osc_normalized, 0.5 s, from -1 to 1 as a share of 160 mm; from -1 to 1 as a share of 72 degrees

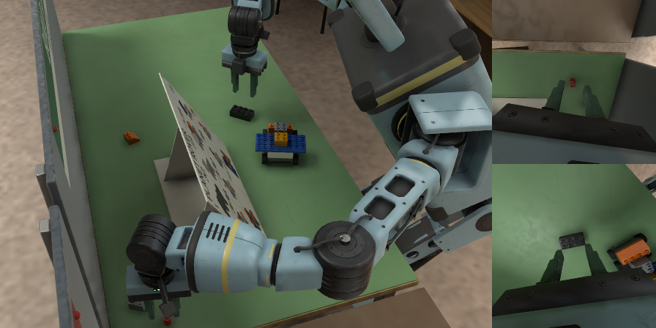R 417 -222 90, -1 0 -100, -88 47 0, 41. L 610 436 54, 0 0 -100, 100 5 0, 36. Base. Camera 496 1019 981, -5 -73 -69, -100 6 1

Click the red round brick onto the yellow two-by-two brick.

[0.000, 0.000, 0.000, 0.000, 0.000, 0.000, 0.25, -0.003, -0.015, -0.053, -0.002, -0.001, 0.015, 0.35, 0.000, 0.000, 0.000]
